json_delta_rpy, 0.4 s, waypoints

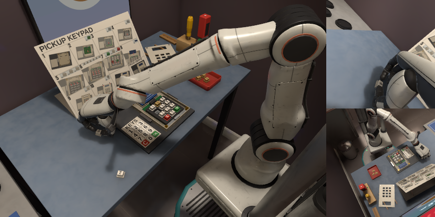R 497 403 868, 7 4 -100, 85 52 8, 9, tips 24 45 154, 25 89 157, 9 62 105, -14 57 94, -30 55 85. Base. Camera -52 531 1542, 54 -43 -73, -61 -79 1

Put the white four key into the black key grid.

{"arm": {"position": {"x": -0.1, "y": 0.2, "z": 0.8}, "grip": 0.01, "thumb": {"thumb_x": 0.0, "thumb_y": 3.3, "thumb_z": 0.0}, "index": {"index_x": 0.5, "index_y": -6.4, "index_z": 0.1}, "middle": {"middle_x": 0.0, "middle_y": 0.1, "middle_z": 0.3}, "ring": {"ring_x": -0.1, "ring_y": 0.2, "ring_z": -0.3}, "little": {"little_x": 0.6, "little_y": 0.6, "little_z": -0.7}}, "base": {"forward": 0.2, "left": 0.1, "turn_left": 0.0}}
